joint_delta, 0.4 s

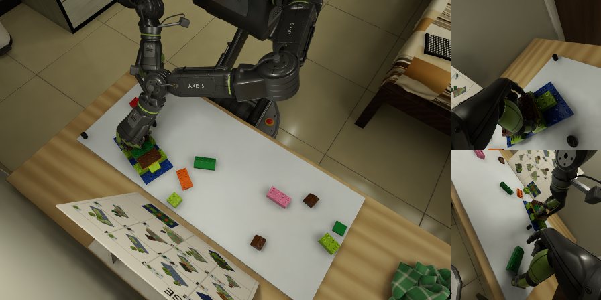R joints 84 45 -97 136 43 -69 70, 368 -68 60, 1 1 -100, 86 52 1, 56, tips 15 -2 124, 15 95 125, 6 44 74, -10 40 66, -22 39 59. L joints 94 21 -107 88 59 -54 66, 576 25 57, 2 0 -100, -96 27 -1, 37, tips 14 -12 124, 14 -84 125, 6 -45 63, -10 -43 56, -22 -41 51. Torso joints 314. Base. Camera 808 480 877, -39 -25 -89, -58 81 3

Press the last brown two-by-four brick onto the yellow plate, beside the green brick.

R501500500502500499501501i499500500m500500500r500500500l501500500 L504499504500512490492508t500509500i500493500m500500501r500500501l500500500 B500500500
